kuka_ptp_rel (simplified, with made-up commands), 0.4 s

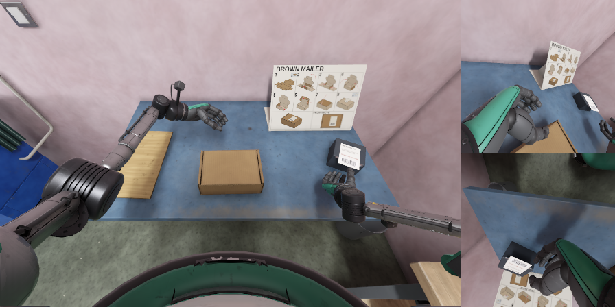R joints 33 72 -84 111 -11 -60 -57, 413 -404 936, 85 -52 -4, 2 12 -99, 26, tips 15 26 124, 21 67 125, 4 68 125, -13 68 122, -27 70 109. L joints 46 12 -27 43 87 -62 0, 587 35 1012, -35 -81 -48, -94 29 19, 41, tips 15 -19 125, 21 -75 126, 4 -75 125, -13 -76 122, -28 -78 109. Torso joints 432. Base. Head 0 52. Camera 76 0 1484, 61 0 -79, 0 -100 0

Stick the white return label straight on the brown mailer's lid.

R: PTP_REL {A1 1.77, A2 -4.51, A3 -3.98, A4 -13.25, A5 -5.05, A6 6.88, A7 -1.13}
R: GRIP(26.6)
L: PTP_REL {A1 -0.41, A2 0.34, A3 -0.03, A4 1.07, A5 -0.09, A6 0.00, A7 0.55}
L: GRIP(41.1)
